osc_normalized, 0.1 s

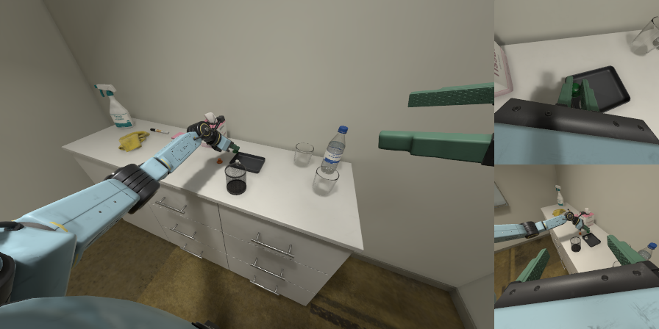R 367 -82 411, 44 84 -31, 90 -40 18, 110. L 697 336 75, 68 -37 -63, -47 -88 0, 16. Camera 101 33 494, 73 30 -62, 38 -93 0

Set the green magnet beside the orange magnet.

[0.000, 0.000, 0.000, 0.000, 0.000, 0.000, -1.00, 0.017, 0.082, -0.017, -0.002, 0.003, 0.101, 0.75]
